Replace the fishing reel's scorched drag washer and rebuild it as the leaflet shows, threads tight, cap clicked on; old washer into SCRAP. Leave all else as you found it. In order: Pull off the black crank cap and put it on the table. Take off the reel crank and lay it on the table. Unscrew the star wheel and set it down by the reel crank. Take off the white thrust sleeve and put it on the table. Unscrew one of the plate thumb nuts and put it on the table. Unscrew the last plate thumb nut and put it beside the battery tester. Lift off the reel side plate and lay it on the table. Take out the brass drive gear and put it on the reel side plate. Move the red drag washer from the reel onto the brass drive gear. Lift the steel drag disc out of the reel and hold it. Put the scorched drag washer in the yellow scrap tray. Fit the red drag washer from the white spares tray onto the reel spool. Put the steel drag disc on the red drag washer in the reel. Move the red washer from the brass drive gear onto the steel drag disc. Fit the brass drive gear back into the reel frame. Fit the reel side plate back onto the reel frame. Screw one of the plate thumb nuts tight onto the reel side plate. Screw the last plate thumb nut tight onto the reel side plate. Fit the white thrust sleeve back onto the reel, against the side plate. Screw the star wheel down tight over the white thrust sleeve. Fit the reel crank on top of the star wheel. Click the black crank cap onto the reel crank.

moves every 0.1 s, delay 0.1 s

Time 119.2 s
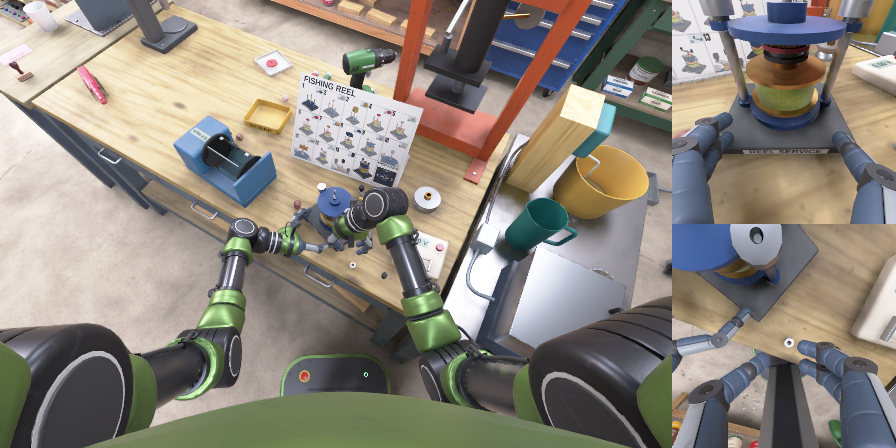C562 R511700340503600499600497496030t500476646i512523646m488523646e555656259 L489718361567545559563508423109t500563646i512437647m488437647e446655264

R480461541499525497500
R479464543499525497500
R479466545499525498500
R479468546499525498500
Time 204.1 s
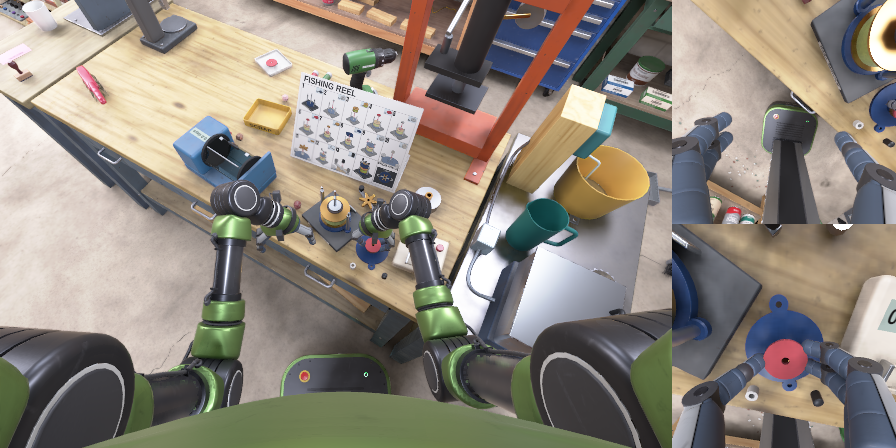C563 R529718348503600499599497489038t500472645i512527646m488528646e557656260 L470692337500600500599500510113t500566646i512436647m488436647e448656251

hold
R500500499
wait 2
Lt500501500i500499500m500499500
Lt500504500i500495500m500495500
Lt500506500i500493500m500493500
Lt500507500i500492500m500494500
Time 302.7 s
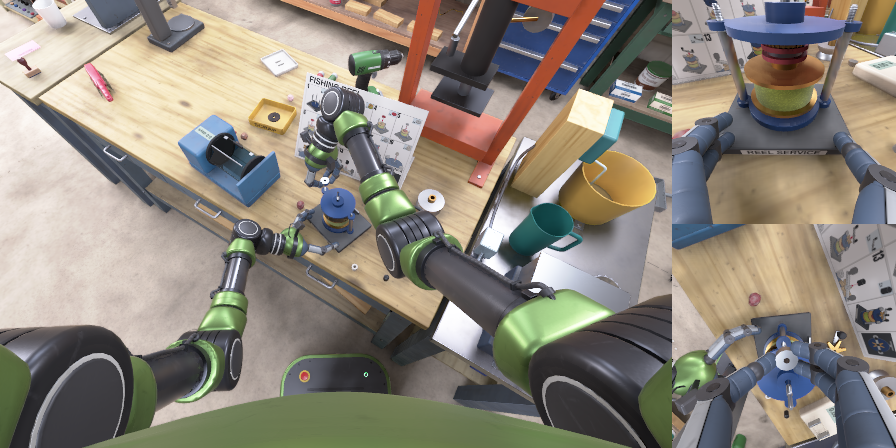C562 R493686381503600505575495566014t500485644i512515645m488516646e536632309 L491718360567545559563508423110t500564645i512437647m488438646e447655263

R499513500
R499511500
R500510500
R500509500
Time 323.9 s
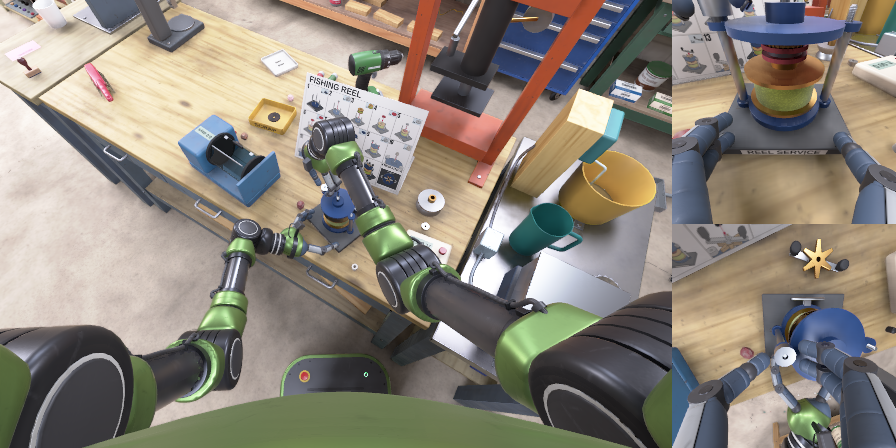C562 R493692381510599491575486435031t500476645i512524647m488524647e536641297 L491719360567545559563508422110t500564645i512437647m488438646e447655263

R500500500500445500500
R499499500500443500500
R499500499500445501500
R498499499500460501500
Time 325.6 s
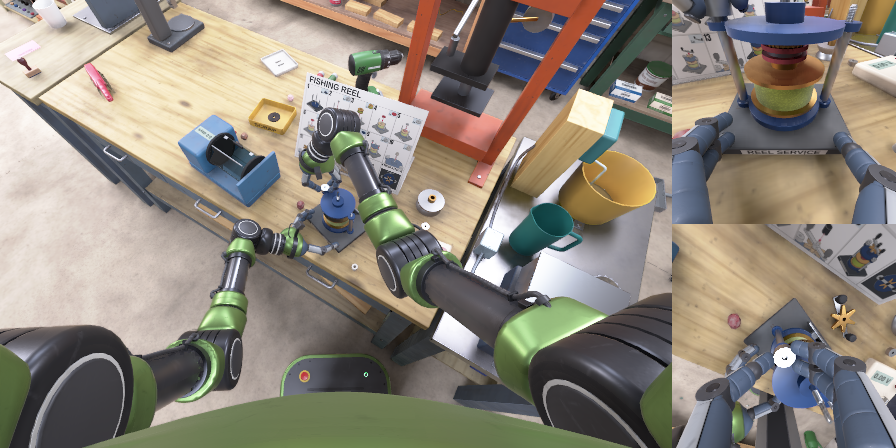C562 R494692381513599502598486514017t500482646i512516648m488515647e536638303 L491719360567545559563508422110t500564645i512437647m488438646e447655263

R500501500500502500500t500508497i500492497m500495498
R499501500500506500500t500521491i500483493m500488494
R499500500500515500500t500526488i500479491m500483492
R499500500500525500500m500484492
R499500501500533500500t500524488i500479490m500482491
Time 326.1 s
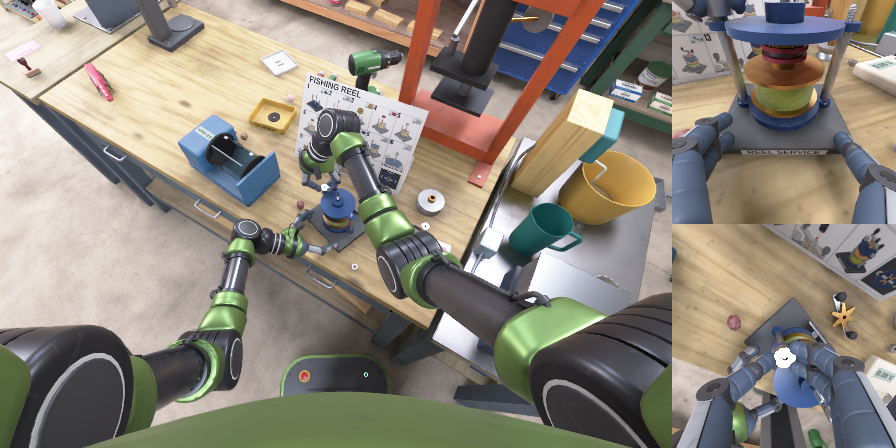C562 R493692381514599501599486505012t500484645i512514647m488513646e536638302 L491718360567545559563508422110t500564645i512437647m488438646e447655263

R499500501500537500500t500526486i500477489m500480490
R499500500500539500500t500529484i500475488m500477488
R500500500500540500500t500530483i500474487m500474487
R500499500500540500500
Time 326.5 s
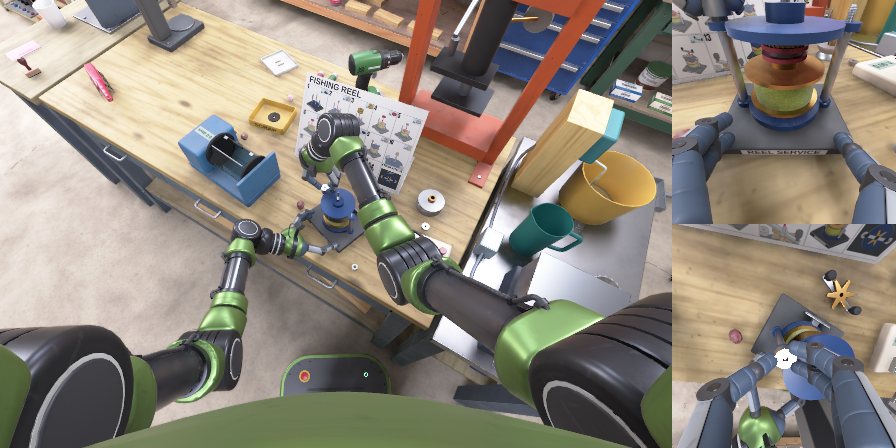C563 R493692381513599496595486474012t500485644i512513646m488514647e537640300 L491718360567545559563508422110t500564645i512437647m488438646e447655263

R500500500500540500500
R499500500500541500500
R499500500500539500500
R499500499501530500500
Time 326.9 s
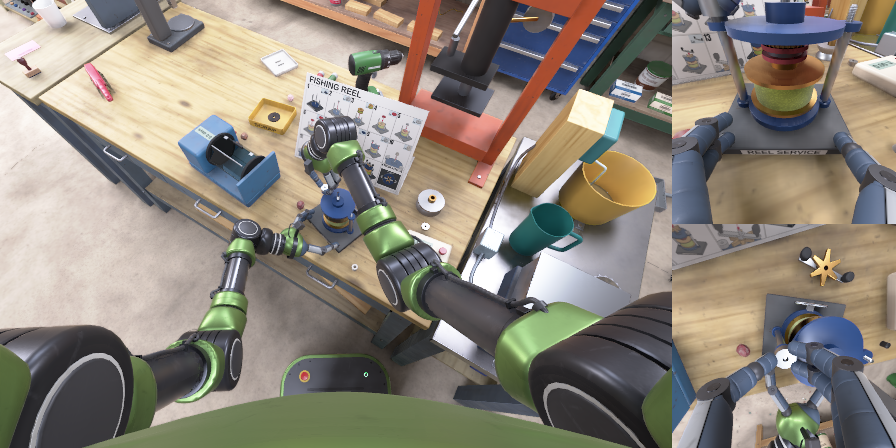C563 R493692382510599490574486434012t500484644i512513646m488514647e536641297 L491718360567545559563508422110t500564645i512437647m488438646e447655263

Ri500476488m500472485
R497500497i500480490m500470484
hold
hold
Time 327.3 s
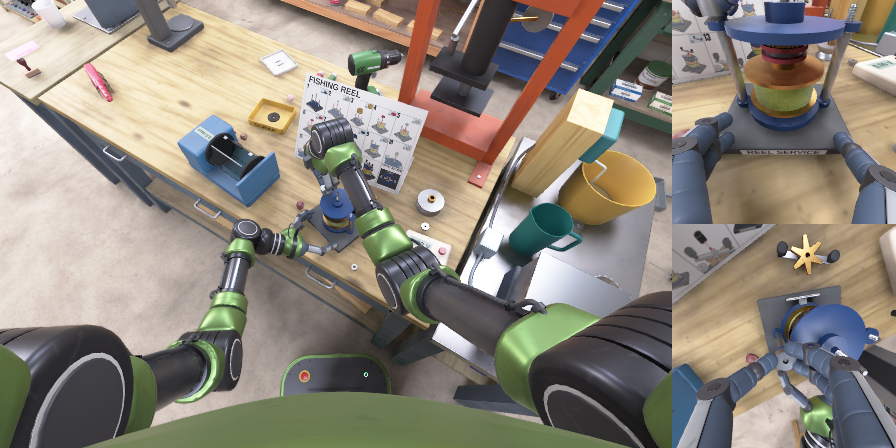C563 R494692382508599489559487421011t500485644i512509645m488516647e536642296 L491718360567545559563508422109t500564645i512437647m488438646e446655263

hold
R496500497499498500500t500523489i500486493m500476489
R496500497499495500500t500508497i500495498m500491497
R496500497499492500500t500499500i500501500m500501500
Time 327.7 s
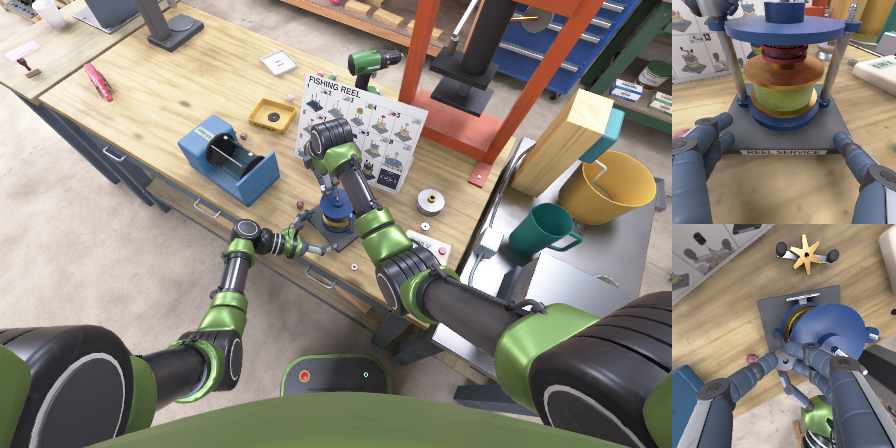C563 R494692382509599489560486421012t500485644i512510646m488516647e536642296 L491718360567545559563508422109t500564645i512437647m488438646e446655263

R496500497500491500500t500498500i500501500m500502500
R496500497500491501500t500497500i500502500m500503500
R497500497500493501500t500497500i500503500m500504500
R497499497499495500500t500492500i500511499m500506499
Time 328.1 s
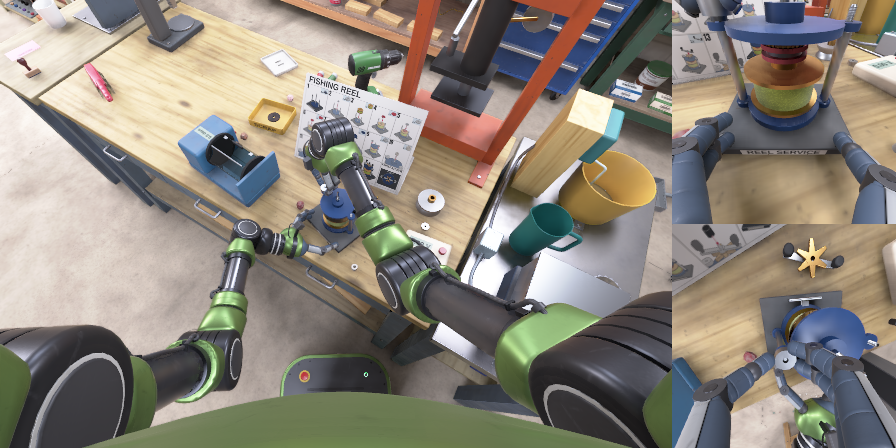C563 R494692382509599490566487426018t500481644i512512646m488519648e536642296 L491718360567545559563508422109t500564645i512437647m488438646e446655263

R497499497499497500500t500492501i500513500m500504499
Rt500496501i500513500
R499500500t500500501i500505501
Ri500500501
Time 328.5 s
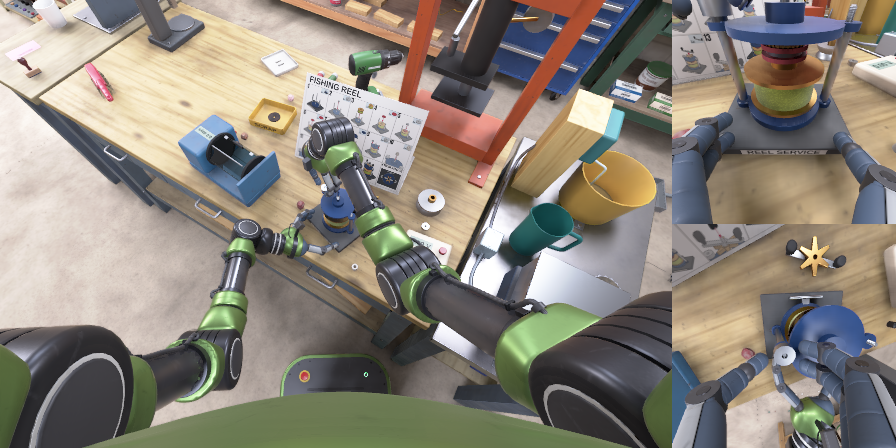C562 R493691381510599490569486429033t500474645i512526646m488523647e536642297 L491719360568545559563508422110t500564645i512437647m488438646e447655263

Ri500497500
hold
hold
R500490500t500499500i500501500m500501500
R501479499
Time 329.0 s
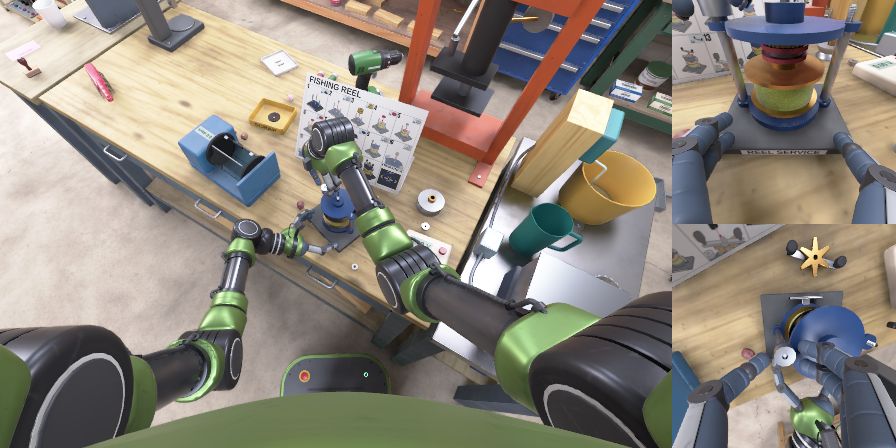C562 R493692381509599490569486429031t500475646i512524646m488524647e536641297 L491719360567545559563508422110t500564645i512437647m488438646e447655263

R504464499500496500500
R511455497501493501500
R528458494501491502500
R545470490501491502500
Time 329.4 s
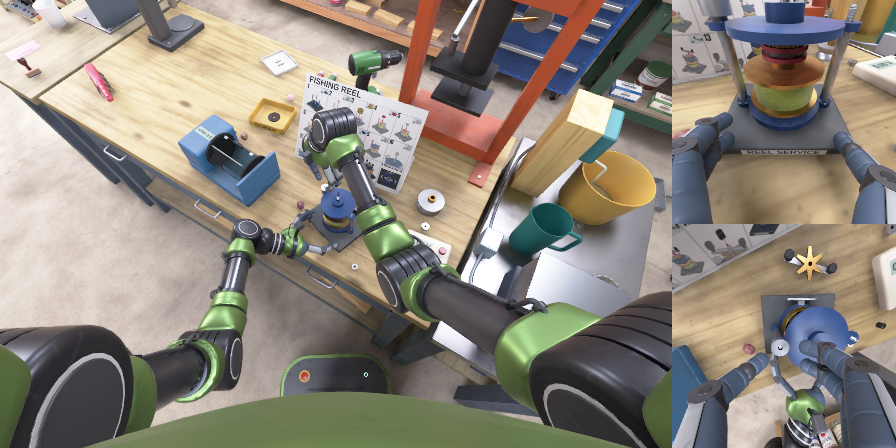C562 R494683381509599491571487431033t500474646i512524646m488524647e537641297 L491719360567545559563508422110t500564645i512437647m488438646e447655263

R558490488500492502500
R564506487500493502500
R566519486500493502500
R565526486501493502500
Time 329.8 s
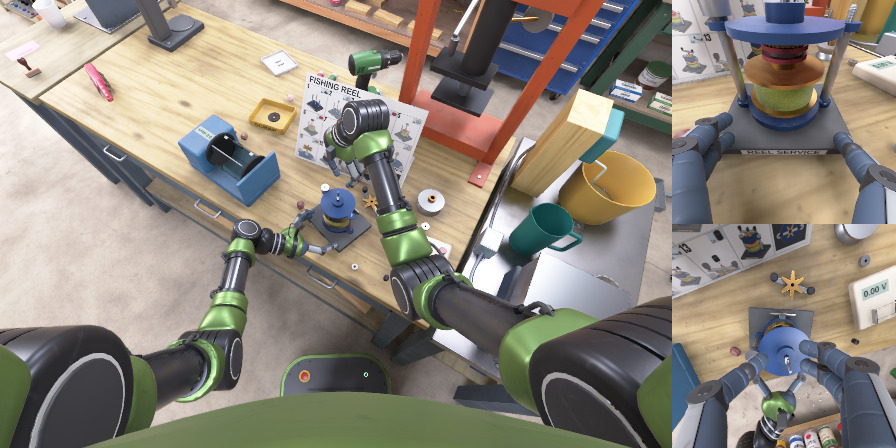C562 R512677378507599493578490438033t500474646i512525646m488524647e546646291 L491719360567545559563508422110t500564645i512437647m488438646e447655263

R563531486501494501500
R562534487501494501500
R561536487501494501500
R560537487501494501500
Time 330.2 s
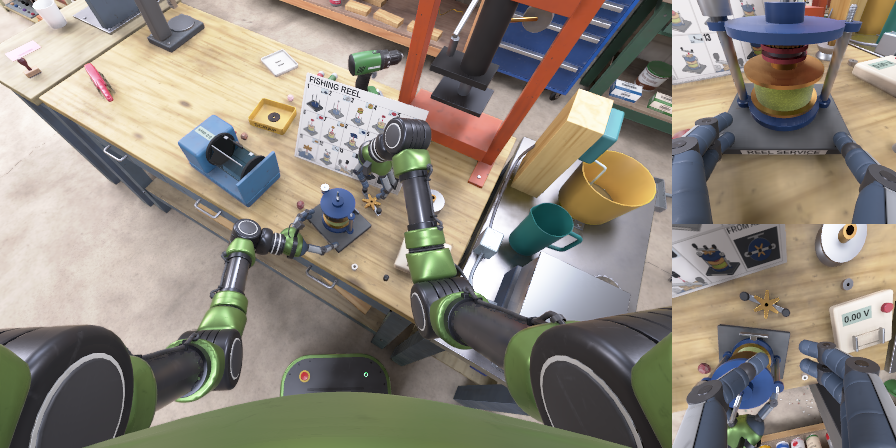C562 R532687374506600494582492444033t500474646i512525646m488524647e554651283 L491719360567545559563508422109t500564645i512437647m488438646e446655263

R560537487501495502500
R559538487502495502500
R559538487502495501500
R558539487502495501500
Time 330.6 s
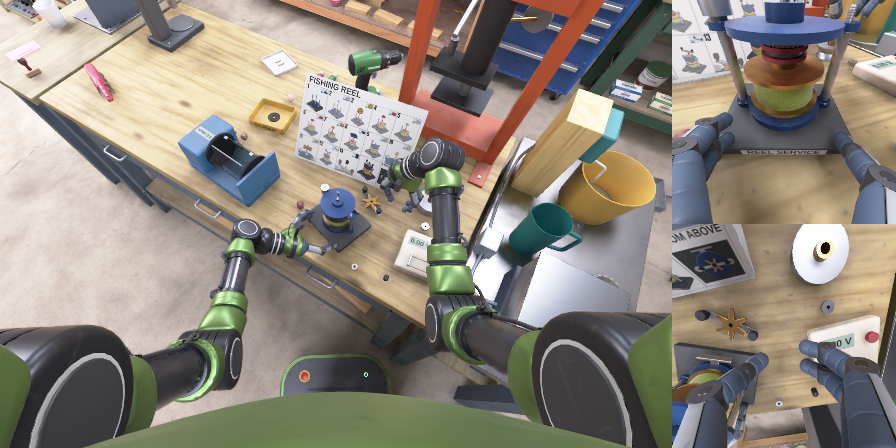C562 R551698370504600496586494448033t500474646i512525646m488524647e560653278 L491719360567545559563508422109t500564645i512437647m488438646e446655263

R553537489502496501500
R546535490501496501500
R532531493501497500500
R519526496
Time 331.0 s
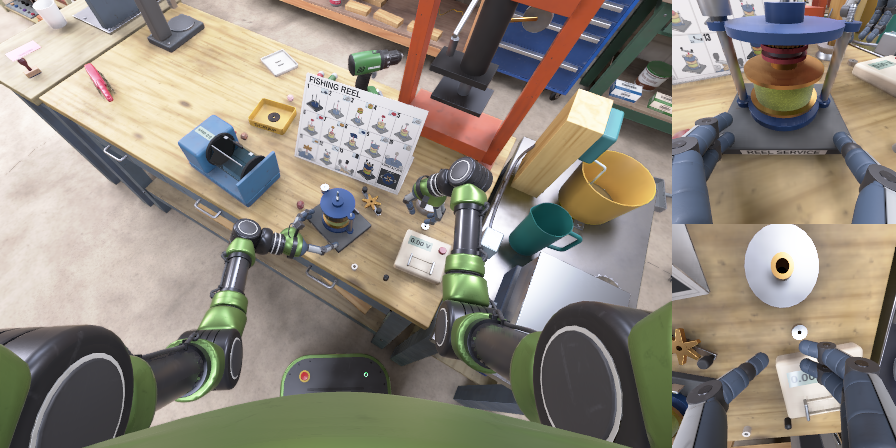C562 R568710367503600498588497453033t500474646i512525646m488524647e563653276 L491719360567545559563508422109t500564645i512437647m488438646e446655264

R508518498
hold
hold
hold
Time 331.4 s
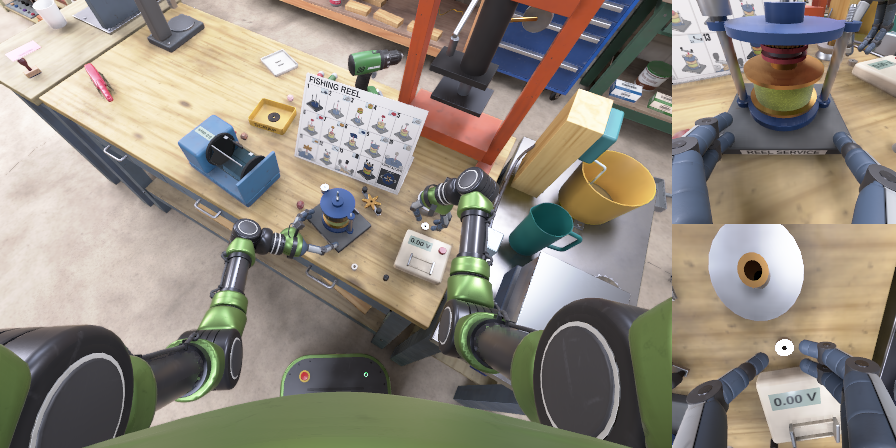C562 R571716366503600498589497454033t500474646i512525646m488524647e564653276 L491719360567545559562508422109t500564645i512437647m488438646e446655264

hold
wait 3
R499508500
R499515501500499500500
R499519501
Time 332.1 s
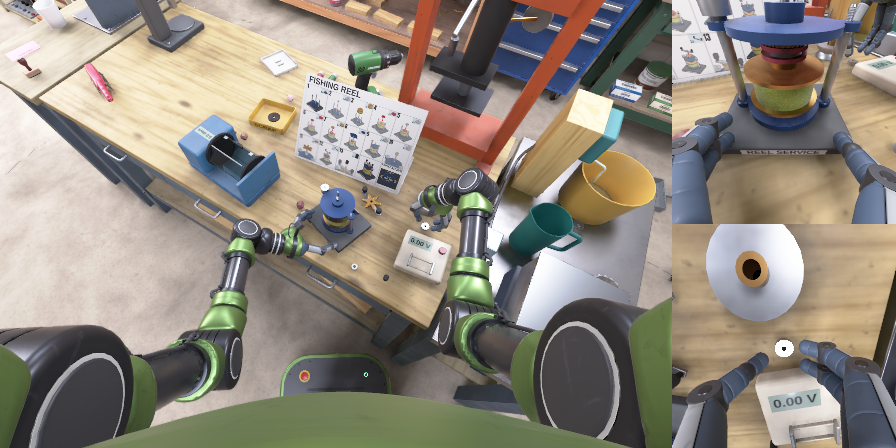C562 R571716366503600498588497454033t500474646i512525646m488524647e564653276 L491719360567545559563508422109t500564645i512437647m488438646e446655264

R499518501
R499513500
hold
hold
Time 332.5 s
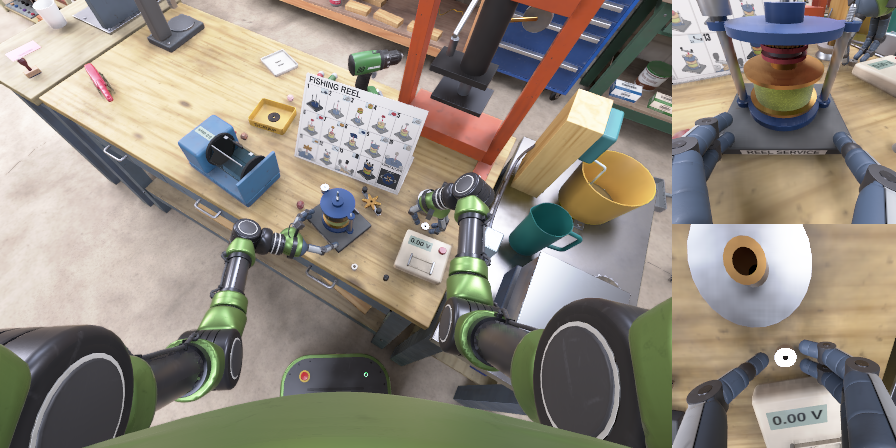C562 R571722367503600498589497454033t500474646i512525646m488524647e564653277 L491719360567545559563508422109t500564645i512437647m488438646e446655263

hold
hold
Rt500509500i500492500m500491500
R500500500t500512500i500488500m500488500
Rt500508500i500492500m500492500
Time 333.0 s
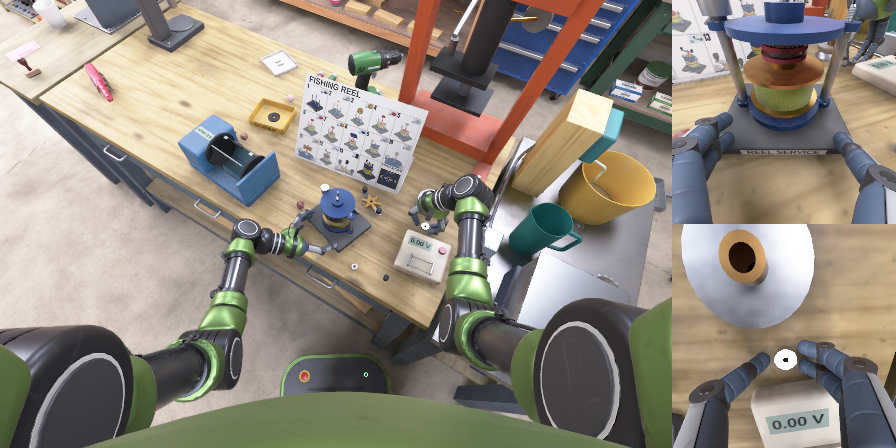C562 R571723367503600498589497454021t500481646i512519647m488518647e564653277 L491719360567545559563508422109t500564645i512437647m488438646e446655264

Rt500505498i500496499m500496499
R499501500t500509496i500494497m500494497
R499499500t500515493i500490495m500489495
R499493500i500489496
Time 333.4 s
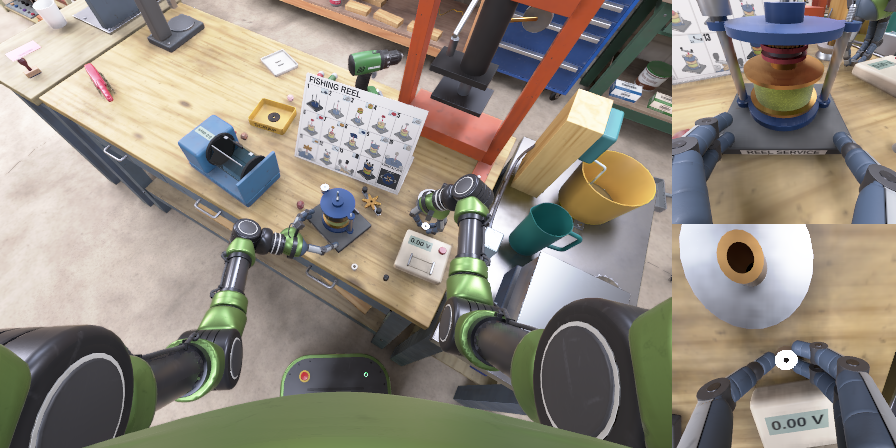C562 R571723367503600498589497454015t500484645i512516646m488515646e564653277 L491719360567545559562508422109t500564645i512437647m488438646e446655264

R498483500500499500500m500489496
R496468500500494500500
R491454499500489500500t500512495
R481444498500484500500i500489496
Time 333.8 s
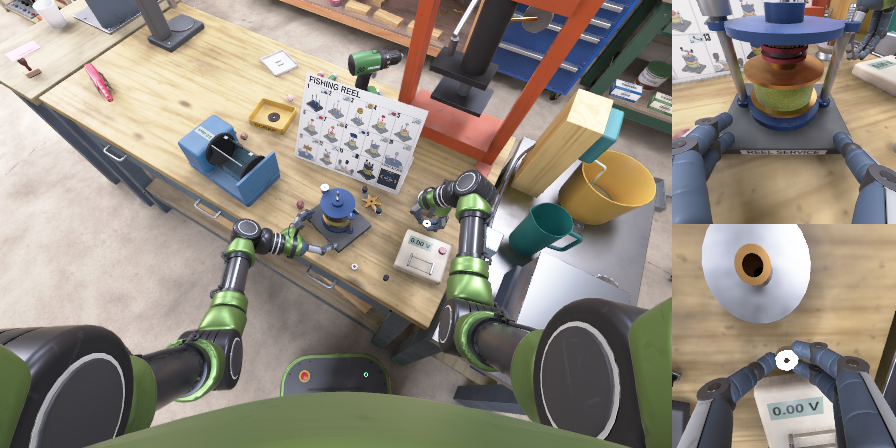C562 R570715367503600499591497459014t500485644i512516646m488515646e564653277 L491719360567545559562508422109t500564645i512437647m488438646e446655264

R470440496500481500500
R458442495500479500500
R448448494499478500500
R440455494499478500500
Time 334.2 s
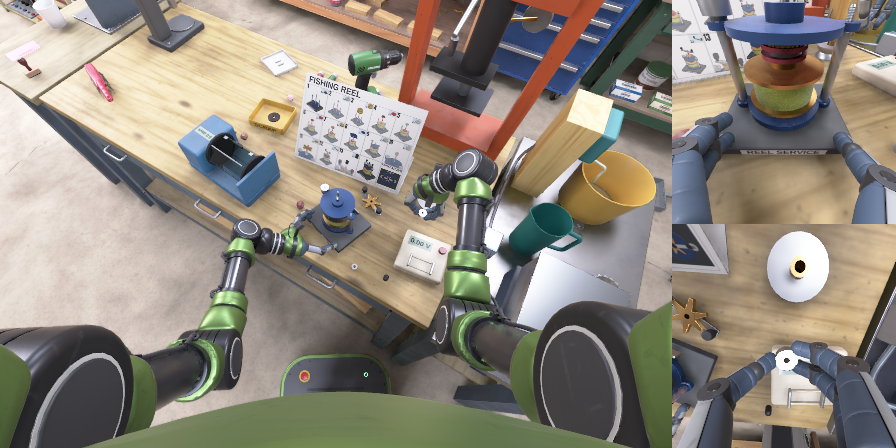C562 R561699366503600500597497476014t500485644i512516646m488515646e563653277 L491719360567545559562508422109t500564645i512437647m488438646e446655264

R434462494499478500500
R431468493500478500500
R429473493500478500500
R428476493500478500500
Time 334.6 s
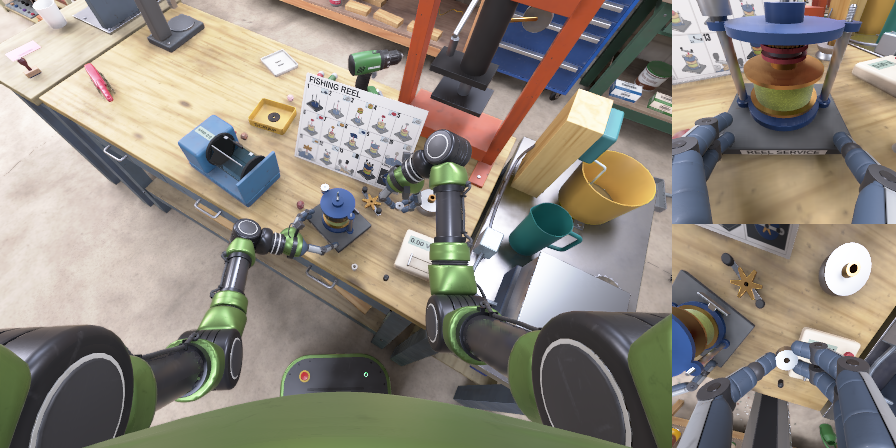C562 R542687363504600501600496500014t500485644i512516646m488515646e558652280 L491719360567545559563508422109t500564645i512437647m488438646e446655263

R429479493499479501500
R435483494499481501500
R444489494499484501500
R461499496500489500500
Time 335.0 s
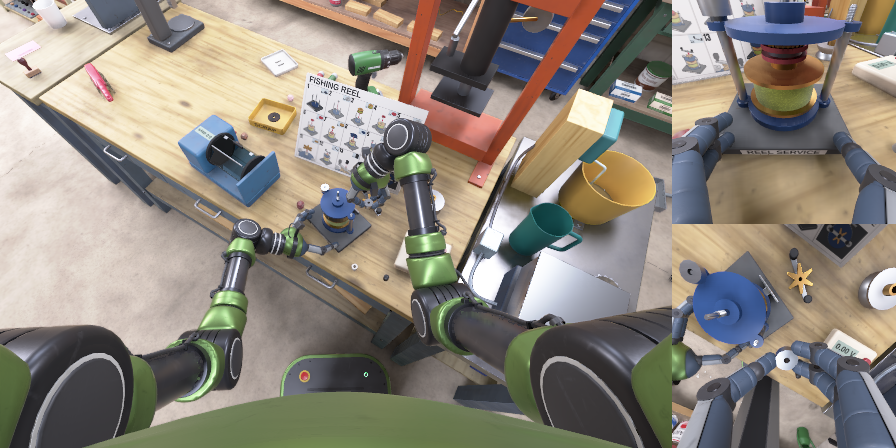C562 R518680361504600501597496524014t500485644i512516646m488515646e551650285 L491719360567545559563508422109t500564645i512437647m488438646e447655263

R476507497500493500500
R489509499
hold
hold
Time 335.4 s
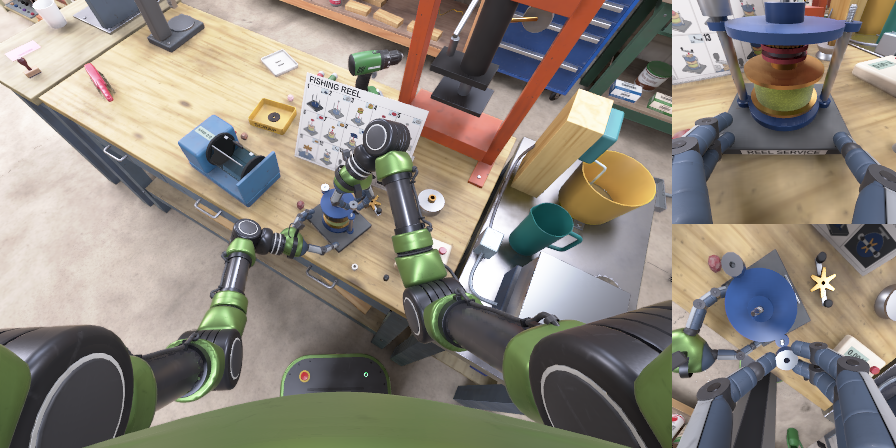C562 R513682360504600501595496530014t500485644i512516646m488515646e549649285 L491719360567545559563508422110t500564645i512437647m488438646e447655263

R500501500500500501500
hold
hold
hold
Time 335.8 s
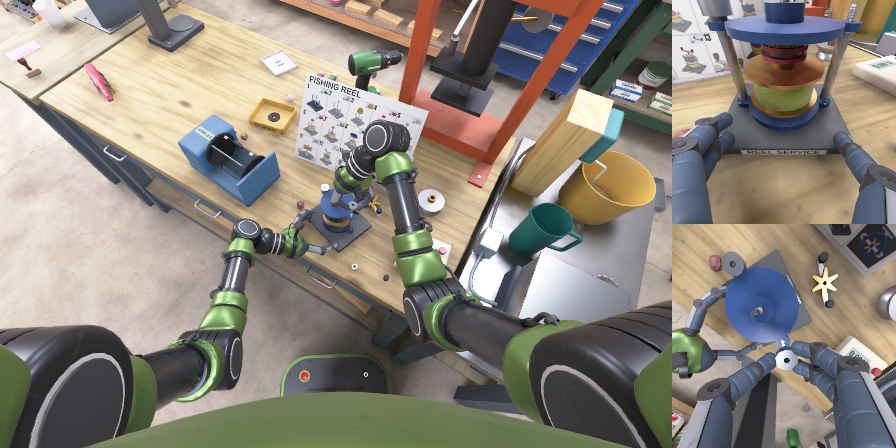C562 R513682360503600501595497530014t500485644i512516646m488515646e549650285 L491719360567545559563508422110t500564645i512437647m488438646e447655263

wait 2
R498510499502500498500
R497518498503499496500
R497522497
R498518498
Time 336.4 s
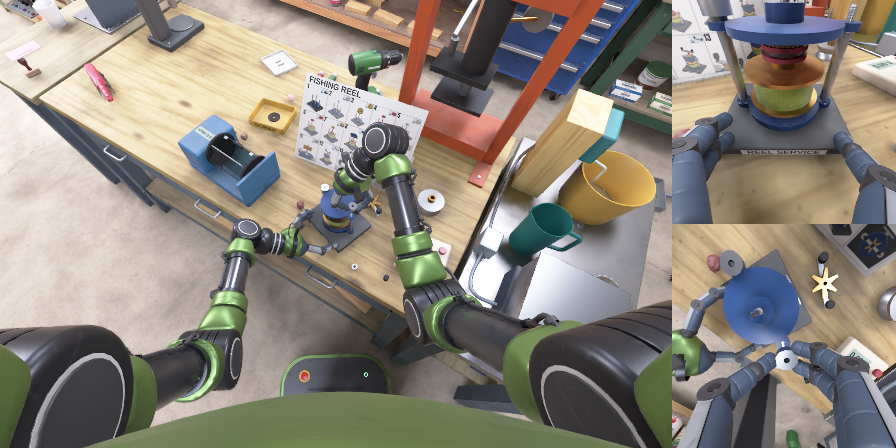C562 R512684360504600502595495530014t500485644i512516646m488515646e549650284 L491719360567545559563508422110t500564645i512437647m488438646e446655263

R499514499
R499510500
R499509500
R499508500
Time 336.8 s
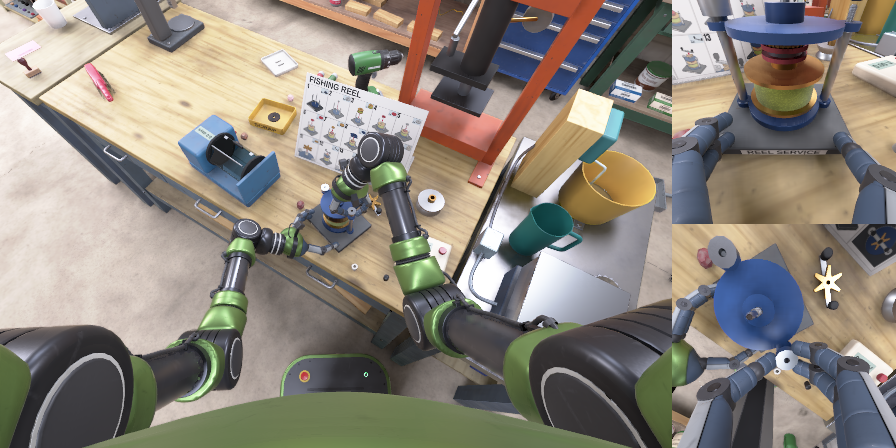C562 R512690360506600504595493530014t500485644i512516646m488515646e549651282 L491719360567545559563508422110t500564645i512437647m488438646e447655263

R499506500
hold
Rt500511496i500488496
hold
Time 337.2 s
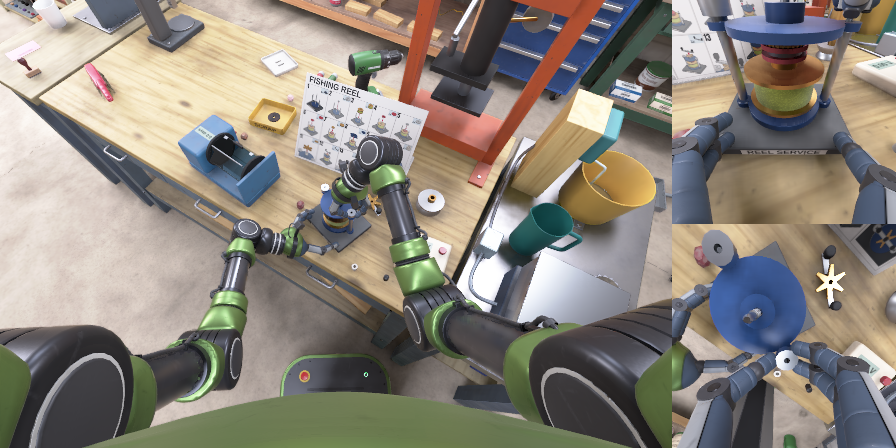C562 R512692360506600504595493530014t500485644i512516646m488515646e549651282 L491719360567545559563508422110t500564645i512437647m488438646e447655263

hold
Rt500509497i500492497m500491497
R499499500t500503499i500497499m500497499
R500496501498501503500t500499500i500501500m500501500
R502494501497501506500t500498500i500502500m500502500
R504494502497501506500t500497500i500503500m500503500
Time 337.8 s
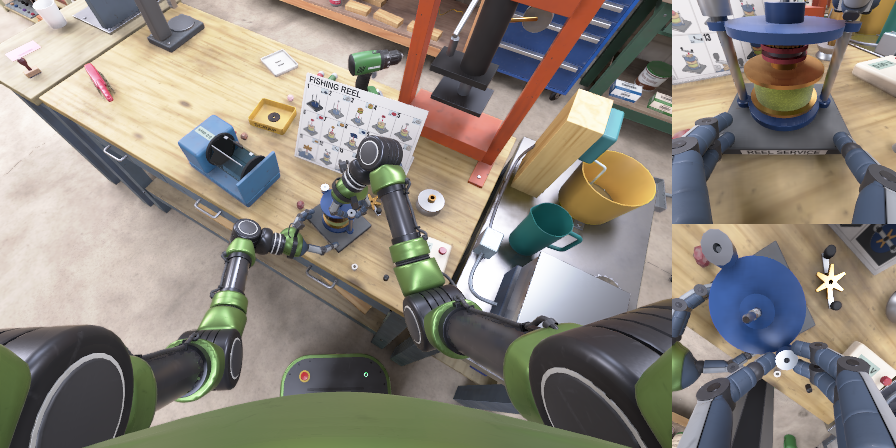C562 R512691360505600503595495530017t500483645i512517646m488517647e549651282 L491719360567545559563508422110t500564645i512437647m488438646e446655263

R505495503t500496500i500504500m500504500
R506498511499500502500t500495500i500504500m500505500
R508499519t500495500i500503500m500504500
R515500522t500495500i500502500
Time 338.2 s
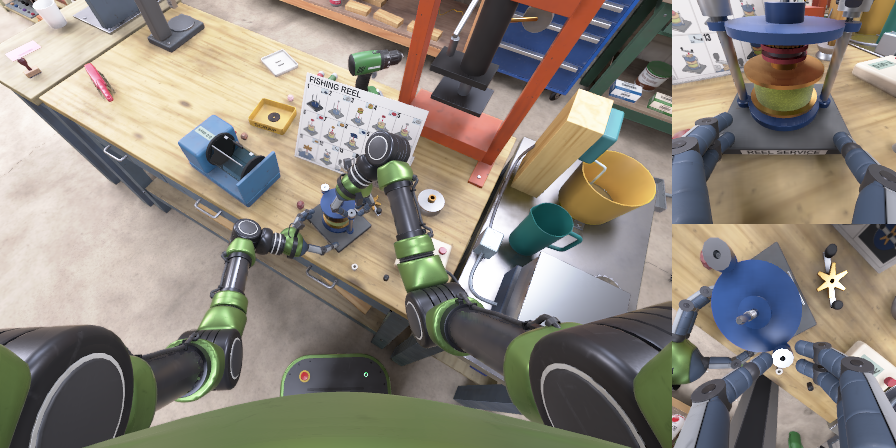C562 R513690361500600501596499530026t500478645i512521646m488521647e550650284 L491719360567545559563508422109t500564645i512437647m488438646e446655264

R523501517
R528501504i500501500m500501500
R528501490
R518500477t500502500
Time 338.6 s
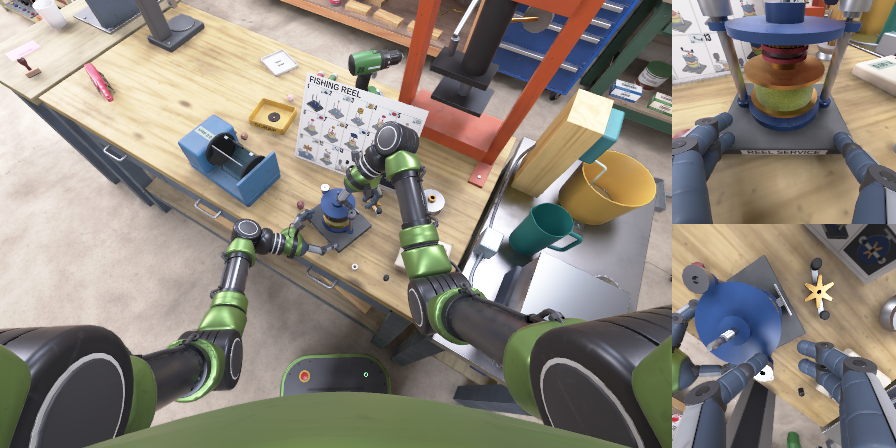C562 R520690366500600501596500530034t500472645i512523646m488523647e552649287 L491719360567545559563508422110t500564645i512437647m488438646e447655263

R505501468t500502501
R488501472
R476501482
R471501497
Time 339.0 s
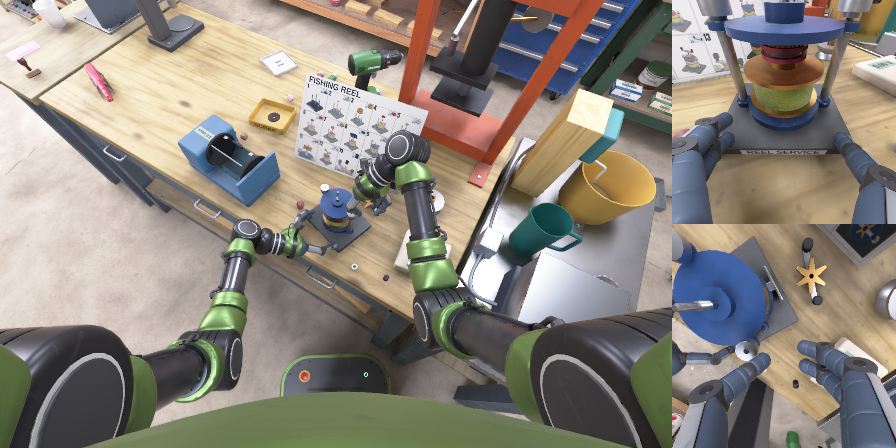C562 R521690358500600501596500530029t500477645i512523646m488523647e552652280 L491719360568545559562508422109t500563645i512437647m488437646e446655264

R472500510
R481500521t500497501
R493500528
R508501527t500499500
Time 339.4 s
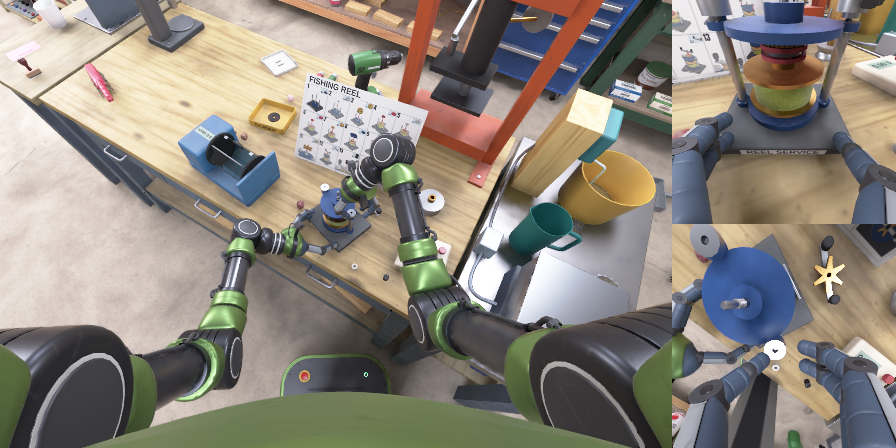C562 R514690361500600500595500530032t500475646i512523646m488523647e550650285 L491719360568545559562508422109t500563645i512437647m488437646e447655264

R520500521
R527500506t500501499
R529500492
R519501478t500502499
